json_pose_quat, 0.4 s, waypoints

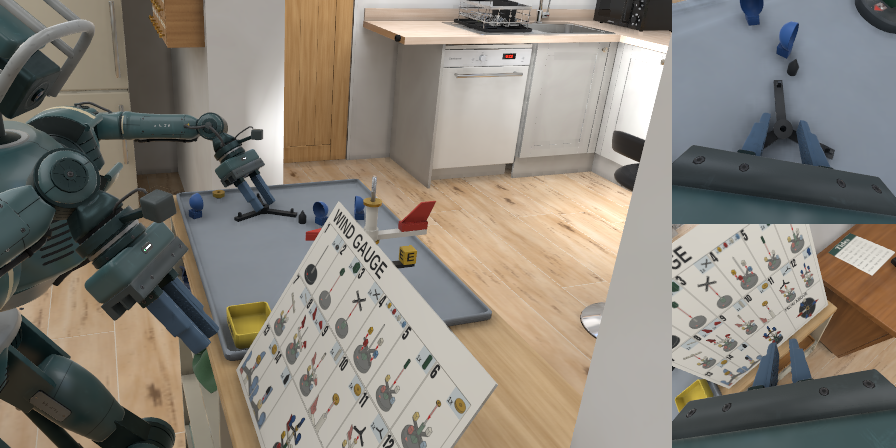R 403 -341 1046, 66 -12 -74, -17 -98 0, 16. L 375 469 860, 60 -31 -74, -47 -88 0, 38. Base. Camera 540 -933 1450, 0 91 -41, 100 2 4
{"right": {"position": [0.403, -0.341, 1.046], "rotation": [0.032, 0.930, -0.082, 0.358], "gripper": 0.016}, "left": {"position": [0.375, 0.469, 0.860], "rotation": [0.086, 0.905, -0.225, 0.350], "gripper": 0.038}, "base": [0.000, 0.000, 0.000]}

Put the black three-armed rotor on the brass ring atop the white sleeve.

{"left": {"position": [0.375, 0.468, 0.860], "rotation": [0.086, 0.906, -0.226, 0.348], "gripper": 0.000}}
